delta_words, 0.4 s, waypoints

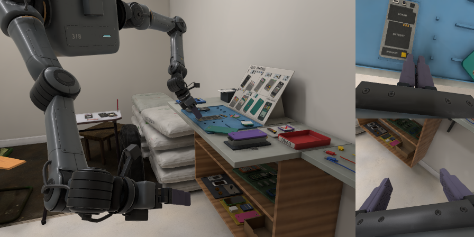R -35 352 523, 59 53 61, 81 -37 -46, 94. L 96 372 1300, 53 83 15, 26 0 -96, 9. Base. Camera 412, -1 28 96, 100 3 0

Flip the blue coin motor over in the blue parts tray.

R right 1 L right 5 up 2 near 9 tipaway 2 tipright 7 close 2 B500500500
